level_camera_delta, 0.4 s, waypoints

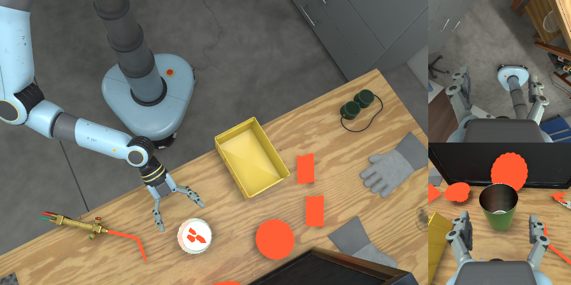R -86 955 53, 46 53 -71, -83 0 -55, 104. L 312 800 808, 0 100 0, -30 0 -95, 104. Camera 1885, 0 96 28, 100 0 0

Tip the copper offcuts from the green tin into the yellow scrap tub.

R541545440500500500500
